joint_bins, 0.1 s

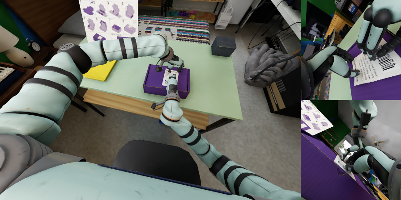R joints 22 9 -46 117 -35 -76 80, 491 -21 88, 77 0 -64, 64 -1 77, 3, tips 13 34 103, 18 50 106, 3 49 105. L joints 86 36 -72 84 93 -53 2, 566 -35 89, 20 1 -98, -25 97 -4, 33, tips 13 -17 105, 17 -62 106, 4 -62 106. Torso joints 200. Base. Head 10 52. Camera 149 13 502, 46 11 -88, 17 -98 -3

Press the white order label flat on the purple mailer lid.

127 128 127 129 127 127 128 48 128 127 128 128 128 128 128 128 128 128 128 128 128 128 128 128 111 128 128 128 128 128 128 128 128 128 128 128 128 128 128 128
